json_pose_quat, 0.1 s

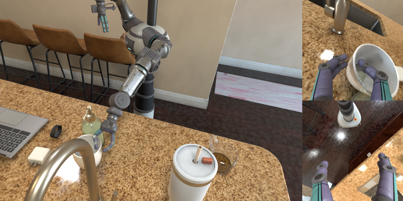R 273 40 1211, 0 0 -100, 0 100 0, 83, tips 0 -50 96, 8 49 97, -8 49 97. L 474 560 1003, 63 55 -55, 76 -58 28, 17, tips 0 15 96, 8 -14 96, -8 -13 97. Camera 578 1016 1568, -42 -67 -62, -87 49 6
{"right": {"position": [0.273, 0.040, 1.211], "rotation": [0.001, 0.000, 1.000, 0.000], "gripper": 0.083, "thumb": [0.000, -0.050, 0.096], "index": [0.008, 0.049, 0.097], "middle": [-0.008, 0.049, 0.097]}, "left": {"position": [0.474, 0.560, 1.003], "rotation": [0.088, -0.757, -0.449, -0.466], "gripper": 0.017, "thumb": [0.000, 0.015, 0.096], "index": [0.008, -0.014, 0.096], "middle": [-0.008, -0.013, 0.097]}}

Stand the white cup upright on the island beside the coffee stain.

{"left": {"position": [0.474, 0.559, 1.000], "gripper": 0.010, "thumb": [0.000, 0.011, 0.096], "index": [0.008, -0.010, 0.096], "middle": [-0.008, -0.008, 0.097]}}
